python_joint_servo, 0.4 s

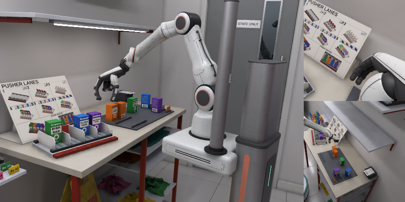R joints 8 22 99 34 45 -66, 692 55 159, -9 23 -97, 94 34 0, 63, tips 22 24 177, 34 109 178, 9 109 178, -14 57 93, -31 56 84. Torso joints 541. Base. Camera -509 1142 513, 61 -76 -22, -78 -63 5
arm.servo_j([0.131, 0.379, 1.732, 0.600, 0.792, -1.158])
arm.gripper.move(0.063)
arm.move_thumb(0.022, 0.024, 0.177)
arm.move_index(0.034, 0.109, 0.178)
arm.move_middle(0.009, 0.109, 0.178)
arm.move_ring(-0.014, 0.057, 0.093)
arm.move_little(-0.031, 0.056, 0.084)
torso.move(0.541)
base.move(0.000, 0.000, 0.000)

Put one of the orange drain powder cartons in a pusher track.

arm.servo_j([0.205, 0.393, 1.744, 0.599, 0.692, -1.071])
arm.move_middle(0.009, 0.108, 0.178)
arm.move_little(-0.031, 0.055, 0.085)
